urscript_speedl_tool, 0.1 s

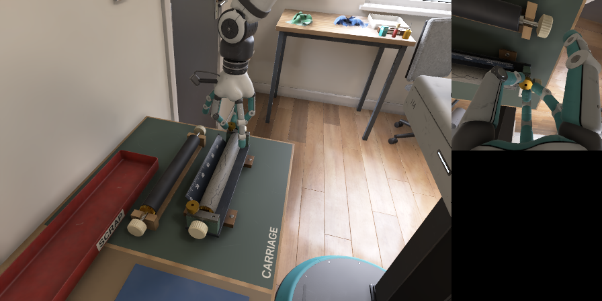R 33 411 650, 0 100 0, 84 0 54, 20, tips 0 -19 144, 90 -29 144, 9 14 145, -11 14 145, -90 -29 145. Base. Camera 495, 3 61 79, 100 -4 0

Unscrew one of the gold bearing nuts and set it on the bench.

speedl(in_tool([-0.007, 0.001, -0.006, 0.00, 0.01, -2.00]), a=5)
rq_move(247)
set_thumb([0.000, 0.000, 0.000])
set_index([0.000, 0.000, 0.000])
set_middle([0.000, 0.000, 0.000])
set_ring([0.000, 0.000, 0.000])
set_little([0.000, 0.000, 0.000])
set_base([0.000, 0.000, 0.00])
